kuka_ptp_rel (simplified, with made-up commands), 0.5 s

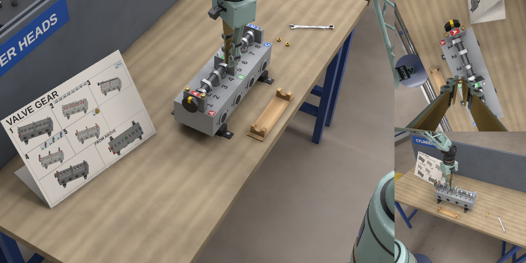R joints 13 26 110 0 45 -74, 694 -156 225, -1 0 -100, 87 -49 -1, 12. Torso joints 120. Camera 59 1106 1438, 35 -58 -74, -86 -51 0

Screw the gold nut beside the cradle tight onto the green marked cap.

PTP_REL {A1 1.23, A2 2.12, A3 -4.78, A4 0.72, A5 2.78, A6 -22.25}
GRIP(0.2)
